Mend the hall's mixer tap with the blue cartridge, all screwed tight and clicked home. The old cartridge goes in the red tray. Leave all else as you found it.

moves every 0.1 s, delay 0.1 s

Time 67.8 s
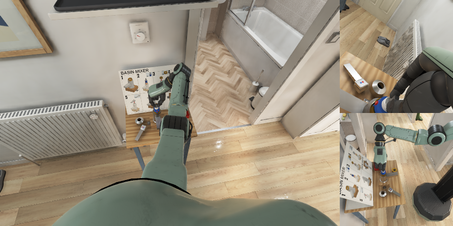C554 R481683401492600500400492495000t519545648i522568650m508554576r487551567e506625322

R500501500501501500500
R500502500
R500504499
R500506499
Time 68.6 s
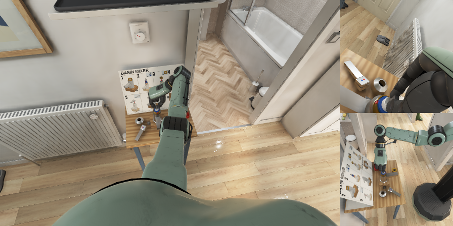C554 R481687401492600501400492496000t520546648i522568650m508554576r487551567e506626322

hold
Rt504522491i504477490
Rt501508498i501492498
Rt500499500i500501500
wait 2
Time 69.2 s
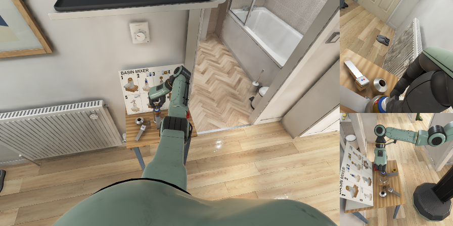C553 R481687401492600501400492496000t519544648i521570650m508554576r487551567e506626322

Rt501500500i500500499
Rt501498500i500502500
Rt500497500i499503500
Ri499503500
Rt500498500i500501500m500500502r500499503
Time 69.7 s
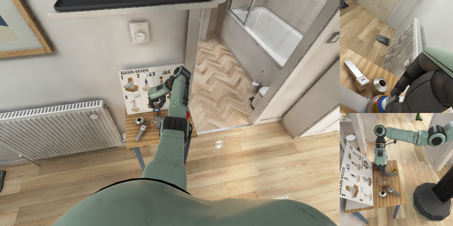C553 R481687401492600501400492496004t519541648i521573650m508554576r487551567e506626322

R500498500t500498500i500501500m500496505r500498507
R500488500t500495500i499504500m500499506r500497508
R500477500t500492500i499508500m499499509r500498508
R500472499t500490500i499510500
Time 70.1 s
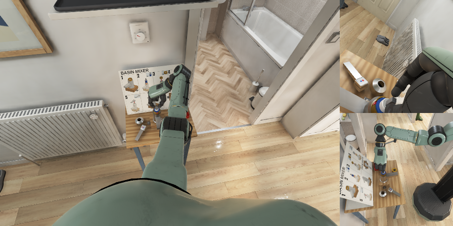C554 R481682401492600501400492496010t519536648i521577650m508552583r487548576e506627321

R499473499m500500506r500500503
R499484500
Rt500498500m500500502r500500501
hold
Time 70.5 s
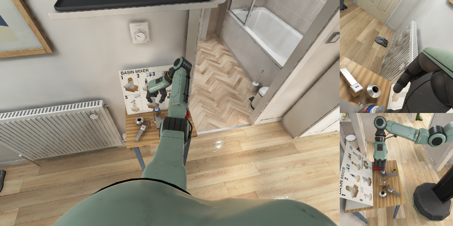C553 R481675401492600501400492496021t519529648i520584650m508552588r487548579e506626322

Rm500500501
hold
Rt500496501i500506501m500500505
Rt500483502i502517502m498506526
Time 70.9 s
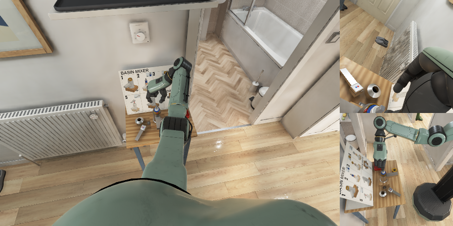C553 R481675401492600501400492496023t519527649i520586650m508552591r487548579e506626322

Rt500472502i505530501m498532551
Rt501469499i508528499m499556550
Rt501476497i505518498m502564530
Ri506511498m501538508
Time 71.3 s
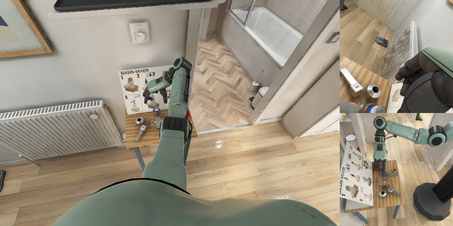C554 R481675401492600501400492496101t520493649i527620651m507605649r487548579e506626321

Rt500494498m501520500
hold
Rt500502501i501500500m500499500
R507503494t500508501i500497500m500493500
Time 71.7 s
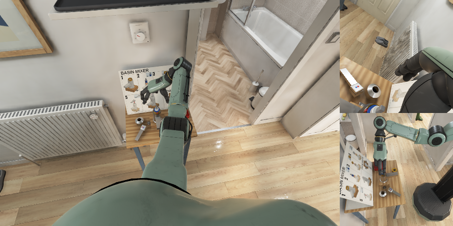C553 R481675401492600501400492496115t520488647i531623650m508625649r487548579e506626322

R518507486t500511501i500493500m500489500
R529518477499499499500t500511500i500492499m500489500
R536530472499499498500t500510500i500493499m500489501
R537539470499499497500t500510500i500494499m500490500
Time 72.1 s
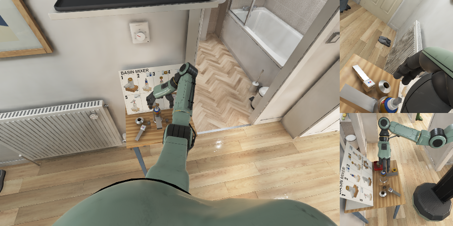C553 R492683392494600500400494495090t520502649i531612650m508610650r487548579e510634314

R534543472499498497500t500511500i500492500m500490500
R530547475499498497500t500511500i500490500m500489500
R526550478499499496500t500504500i500490500m501495500
R519546484500499497500t500503500i500490500m501495500
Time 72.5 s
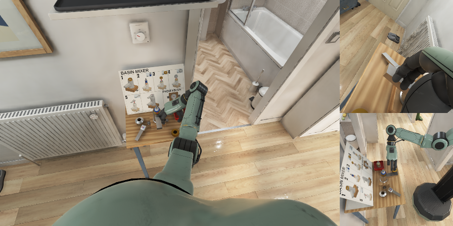C553 R506704380498600499400498493066t520514649i531601650m508597650r487548579e515642306

R510536492t500503500i500496500
R504522497i500497500m500498500
R500508499500500499500t500504500i500498500m500498500
Rt500513499i499492499m499493499r500501497
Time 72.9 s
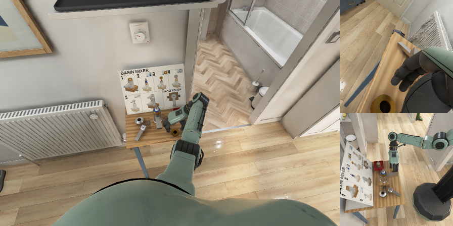C554 R509715378499600499400499492059t520517649i531595650m509595650r487548579e516642305

R500499500t500501500i500499500m500499500r500500501
Rm500502500r500500501
R500503501
R500507501501500499500
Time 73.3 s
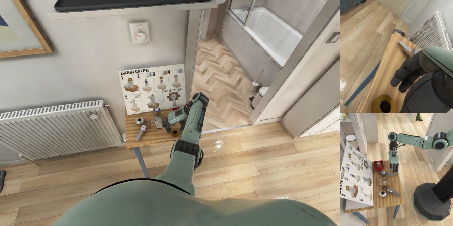C553 R509715378499600499400499492056t520519649i531594650m508594650r487548580e516642305

R500510501i500501500
R500513500
R500513500
R500512500t500501500i500499500
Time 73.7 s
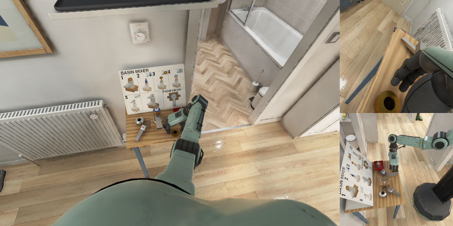C553 R509720378500600500400500492057t520518649i531595650m508594650r487548580e516640307

R500509500t500504500i500496500m500496500
R500506500t500508500i500493500m500493500
R500503500t500510500i500490500m500490500
Rt500505500i500495500m500495500
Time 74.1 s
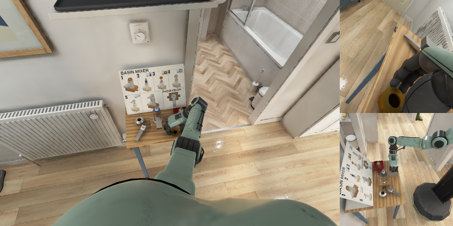C553 R509723378500600500400500492045t520524649i531588650m508588650r487548580e516639308

R500500500t500499500i500499500m499500500
Rt501514497i499494498m500495498r500500498
Rt502528493i499487497m500488496r500500496
Rt503536489i498482496m500484495
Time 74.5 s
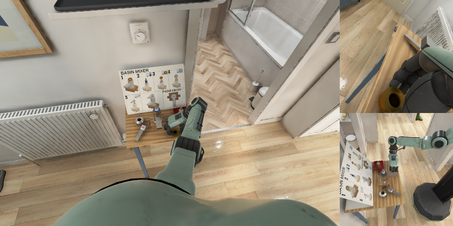C553 R509724378500600500400500492042t520526648i531587650m508587649r487548578e516639308

Rm499484495r500500496
R500491500t503535489i498480495m499482494r500500497
R500477500r500500497
R498462501r500501497
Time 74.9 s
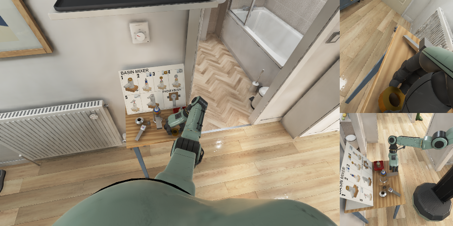C554 R509719378500600500400500492040t520527648i532586650m508586649r487548573e516641306

R496449502
R492442506i497481495r500501497
R487443509499499500500
R481445515r500501497
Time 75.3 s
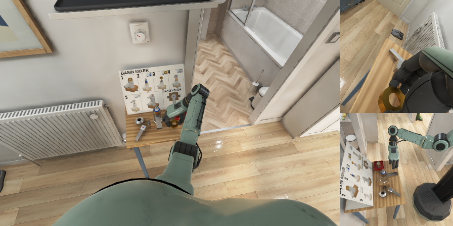C553 R507698380500600501400500492040t520527648i531586650m508586649r487550570e514643304

R475449520
R468456525
R462465529r500501499
R461479530500499500500
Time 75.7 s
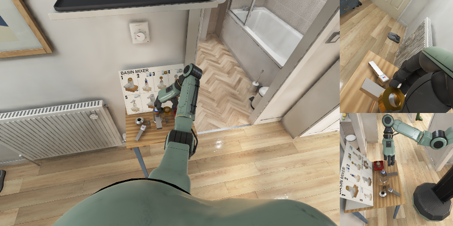C553 R492675391501600500400501491040t520527648i531586650m508586649r487551568e508633316

R464494528
R474508520
R486517511
R495515504
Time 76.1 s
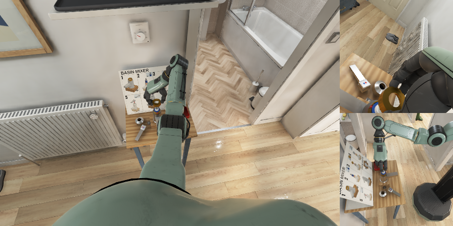C554 R481676400501600499400501490040t520527648i531586650m508586649r487551567e504625323

R499507501
hold
hold
hold
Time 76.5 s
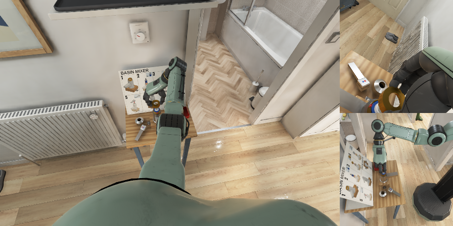C553 R480679401501600500400501490040t520527648i531586650m508586649r487551567e503624323

R501504500
R501508500
R501512500
R501513500499500501500
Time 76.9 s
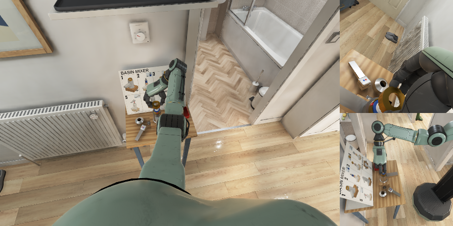C553 R480682401500600500400500490040t520527648i531586650m508586649r487551567e503624323

R500513500
R500512500500500500500
R500511500
R500509500
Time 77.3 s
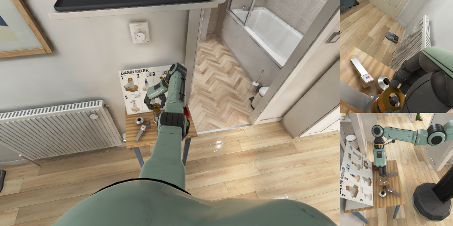C554 R481688401500600499400500490040t520527648i531586650m508586649r487551567e503623324

R500509500
R500508500
R500507500
R500505500
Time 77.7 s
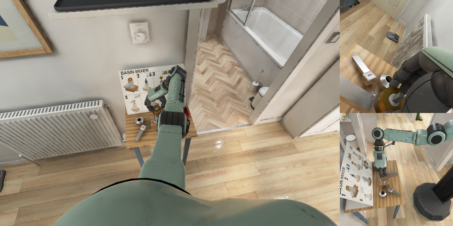C554 R481692401500600499400500490040t520527648i531586650m508586649r487551567e503622325

R500503500
hold
hold
R500502500500509500500
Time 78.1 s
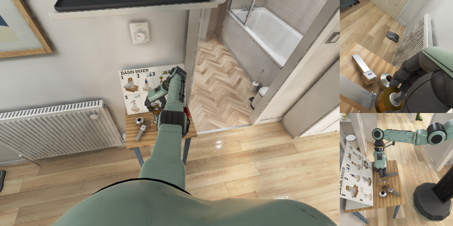C553 R481692401500600500400500490040t520527648i531586650m508586649r487551567e503622325

R500502500500518500500
R500501500500523500500
R500502500500526500500
R500502500500527500500
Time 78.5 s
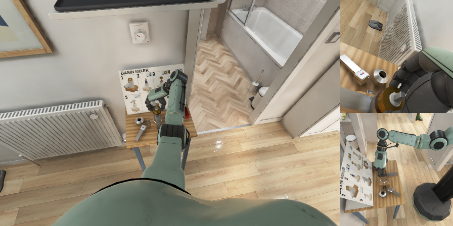C553 R480692401500600499403500523040t520527648i531586650m508586649r487551567e503636314

R500502500500528500500t501534489i498482495m500484495
R500502500500530500500t500517496i499491498m500492498
R500502500501533500500t501500500i499500500m500499500
R500502500501535500500t501500500i500501500m499500500
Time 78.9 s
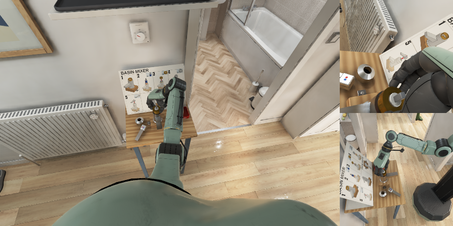C553 R481692401499600500423500563042t520525648i531586650m508586649r487551567e501647301

R500502499500535500500
R500502499500534500500t499503500i500499500m501500500r500497512
R500501500500533500500t500509499i499496499m501496499r500497511
R500501499500533500500t501517497i498492499m500493498r500499505
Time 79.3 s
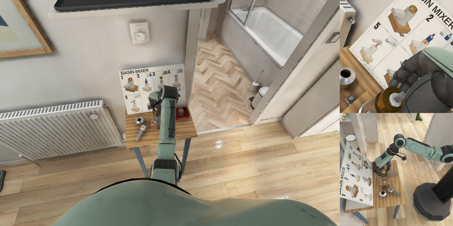C553 R481693401499600499464500593044t519524649i531587650m508587650r487548576e496654291

R499501499500533499500t502524495i498489498m499489497r500501497
R499501500500533499500t502522495
R499501500500533499500t502519496i499490498m500491498r500500497
R499501500500533499500t502516496i499492498m500493498r500501497
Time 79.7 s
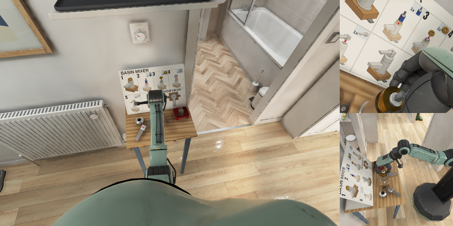C553 R480693401499600500514500599041t519526649i531587650m508586649r487549573e491656287

R499501500500533499500t502514498i499493499m500494499r500501497
R499501500500533499500t502513498r500501497
R499501500500534500500i499494499r500501497
R500501500499535500500t502512498m500495498
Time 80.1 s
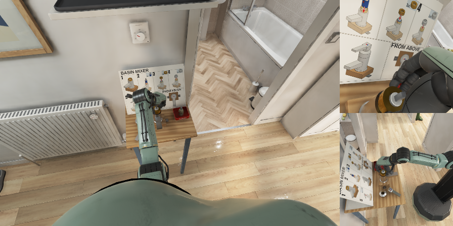C553 R480693401499600501561500579042t519526649i531587650m508586650r487551569e484653291

R499501500499536499500t502511498i499495499m500496499r500501498
R499501501499536499500t502510498
R499501501499535500500
R499501500499534500500t502512498i499494499m500495499
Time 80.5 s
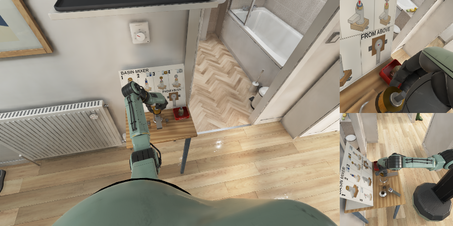C553 R480693401499600501593500536042t519525649i531587650m507587650r487552567e477644303

R500501500499533500500t502509499i500496499m500496499
R500501501499530500500t500503500i500499500m500499500
R499500501499522500500t500499500i500501500m500501500
R499500500499502500500
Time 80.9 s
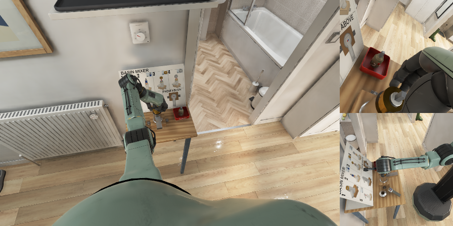C553 R480693401500600501600500494044t518524649i531588650m507588650r487552567e473631316

R500501500499482500500t501499500i500501500m500501500
R500500499500472500500t501499500i500501500
R500499499500468500500t500496500i500504500m500503500
R500500499500466500500m500504500
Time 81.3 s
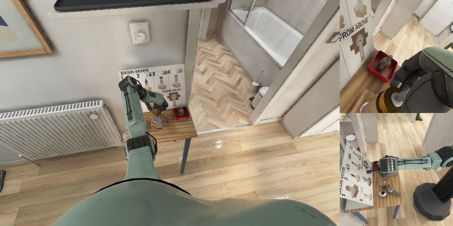C553 R480693401500600500595500530048t519522649i531590650m507589650r487552567e477642305

R501501500500465500500r500499501
R501501500500464500500r500498506
R501500500501463500500
R500500499501464500500m501500500r500499507
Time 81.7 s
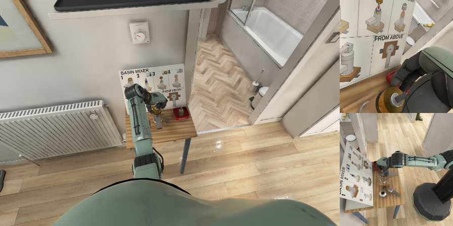C554 R480693401500600500565500576054t519520649i531592650m507593650r487550572e483652293

R500500499500466501500r500499506
R500500500500467501500r500499506
R501500501500467501500
R501501500500468501500
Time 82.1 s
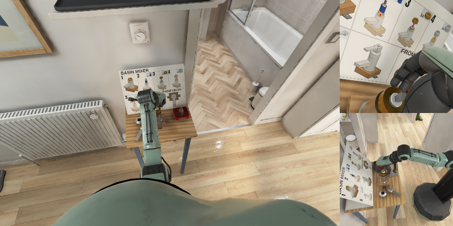C553 R480692401501600500518500598054t519520649i531592650m508593650r487548579e490656288

R500501500500468501500
R500500500500468501500
R500499501500468501500
R500500500500468501500
